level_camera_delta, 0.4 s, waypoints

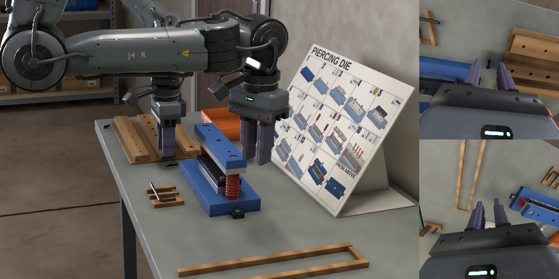R 88 419 1036, 0 100 0, -73 0 68, 24. L -96 554 1404, 0 100 0, -30 0 96, 37. Base. Camera 605, 0 35 94, 100 -1 0

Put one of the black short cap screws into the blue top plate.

R500500500 L500538500500499500482 B500500500
